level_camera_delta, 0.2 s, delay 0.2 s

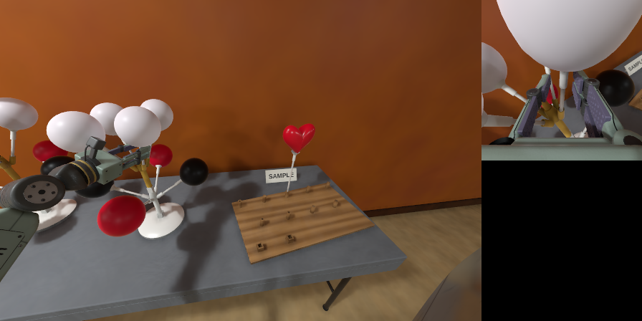R -335 241 466, 27 10 96, 89 36 -29, 36. Base. Camera 641, 0 52 85, 100 0 0

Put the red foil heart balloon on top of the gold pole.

R491499425495499498501 B500500500
